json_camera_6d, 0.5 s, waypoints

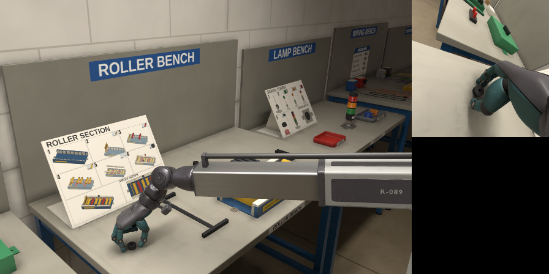R -221 322 1090, -1 93 36, -96 10 -27, 37, tips 15 21 122, 24 74 123, 6 74 123, -9 31 79, -19 32 71. Base. Camera 704, 1 -94 -35
{"arm": {"position": [-0.221, 0.322, 1.090], "rotation": [0.290, 0.346, -0.892, -0.957, 0.097, -0.274], "gripper": 0.037, "thumb": [0.015, 0.021, 0.122], "index": [0.024, 0.074, 0.123], "middle": [0.006, 0.074, 0.123], "ring": [-0.009, 0.031, 0.079], "little": [-0.019, 0.032, 0.071]}, "base": [0.000, 0.000, 0.000]}

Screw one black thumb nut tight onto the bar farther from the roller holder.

{"arm": {"position": [-0.221, 0.323, 1.090], "rotation": [0.290, 0.342, -0.894, -0.957, 0.092, -0.276], "gripper": 0.021, "thumb": [0.015, 0.028, 0.122], "index": [0.024, 0.064, 0.123], "middle": [0.006, 0.065, 0.123], "ring": [-0.009, 0.031, 0.078], "little": [-0.018, 0.032, 0.071]}, "base": [0.000, 0.000, 0.000]}
